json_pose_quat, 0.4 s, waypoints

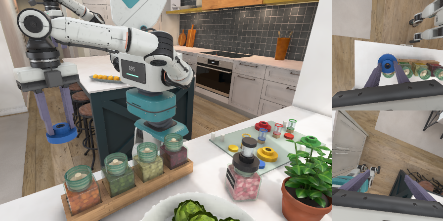R 344 -375 408, 0 0 -100, 0 -100 0, 128. L 573 266 247, 0 -1 -100, -100 -4 0, 42. Base. Camera 698 819 500, -63 -67 -39, -72 69 0
{"right": {"position": [0.344, -0.375, 0.408], "rotation": [0.000, 1.000, 0.000, 0.000], "gripper": 0.128}, "left": {"position": [0.573, 0.266, 0.247], "rotation": [0.003, 0.721, -0.693, 0.002], "gripper": 0.042}, "base": [0.000, 0.000, 0.000]}

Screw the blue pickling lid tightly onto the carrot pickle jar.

{"right": {"position": [0.343, -0.375, 0.408]}, "left": {"position": [0.581, 0.276, 0.247], "rotation": [0.001, 0.721, -0.693, 0.002], "gripper": 0.032}}
